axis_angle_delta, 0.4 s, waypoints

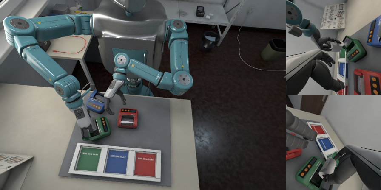R 553 -142 149, -10 -2 -99, 91 40 -10, 34, tips 15 13 124, 15 79 125, 6 45 63. L 467 -23 174, 44 32 -84, -76 64 -15, 64, tips 15 -7 124, 22 -86 125, 4 -86 125. Base. Camera 789 96 830, -52 0 -85, -7 100 4

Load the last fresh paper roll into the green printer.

right position: -0.7 -0.8 -2.9; rotation: 0.21 -0.84 0.50 6.5; gripper: 1.9; thumb: 0.0 1.4 -0.1; index: 0.1 -1.4 -0.2; middle: 0.0 0.0 0.0
left position: -0.8 3.4 -1.7; rotation: -0.57 0.34 0.74 34.0; gripper: 6.5; thumb: 0.0 0.0 0.0; index: 0.0 0.0 0.0; middle: 0.0 0.0 0.0
base: 0.0 0.0 0.0
